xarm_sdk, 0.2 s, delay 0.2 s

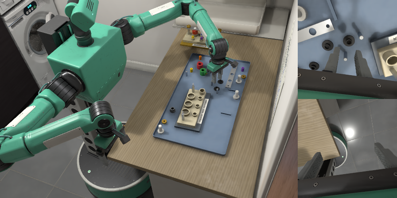R 440 -372 246, 0 0 -100, 0 -100 0, 110. L 588 315 74, 0 0 -100, -38 -93 0, 31. Base. Camera 956 -796 1161, -42 56 -72, 86 49 -12
right.set_servo_cartesian([440.0, -371.8, 245.8, -180.0, 0.1, 0.0])
right.set_gripper_position(850)
left.set_servo_cartesian([588.3, 315.4, 73.6, 179.9, -0.3, -22.1])
left.set_gripper_position(243)
base.move(0.0, 0.0, 0.0)

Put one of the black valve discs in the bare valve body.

right.set_servo_cartesian([440.3, -372.0, 245.6, -180.0, 0.1, 0.0])
left.set_servo_cartesian([593.1, 311.0, 34.5, 179.9, -0.2, -22.1])
base.move(0.0, 0.1, 0.0)
